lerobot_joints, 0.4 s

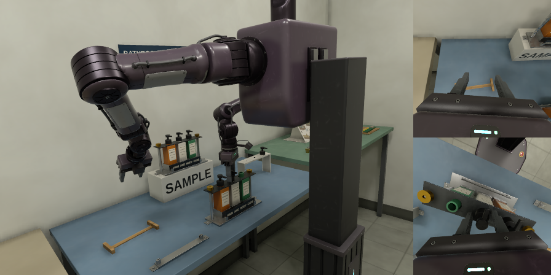R joints 70 27 -102 104 -73 -23 140, 358 -70 156, 0 0 -100, -43 90 0, 44. L joints 85 80 -118 117 -19 -27 -81, 505 314 245, 64 -9 -77, -14 -99 0, 60. Torso joints 919. Base. Camera -396 737 589, 72 -65 -22, -68 -73 -7
{"right_j1.pos": 69.7, "right_j2.pos": 27.4, "right_j3.pos": -102.4, "right_j4.pos": 104.0, "right_j5.pos": -72.8, "right_j6.pos": -22.6, "right_j7.pos": 139.5, "right_grip.pos": 40, "left_j1.pos": 85.0, "left_j2.pos": 80.3, "left_j3.pos": -118.3, "left_j4.pos": 116.7, "left_j5.pos": -18.9, "left_j6.pos": -27.4, "left_j7.pos": -81.1, "left_grip.pos": 54, "t1.pos": 919.3, "forward.pos": 0.0, "left.pos": 0.0, "turn_left.pos": 0.0}

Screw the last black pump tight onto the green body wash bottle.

{"right_j1.pos": 71.0, "right_j2.pos": 27.4, "right_j3.pos": -102.7, "right_j4.pos": 104.9, "right_j5.pos": -73.2, "right_j6.pos": -21.6, "right_j7.pos": 140.6, "right_grip.pos": 40, "left_j1.pos": 85.0, "left_j2.pos": 80.3, "left_j3.pos": -118.4, "left_j4.pos": 116.7, "left_j5.pos": -18.8, "left_j6.pos": -27.4, "left_j7.pos": -81.1, "left_grip.pos": 54, "t1.pos": 919.5, "forward.pos": 0.0, "left.pos": 0.0, "turn_left.pos": 0.0}
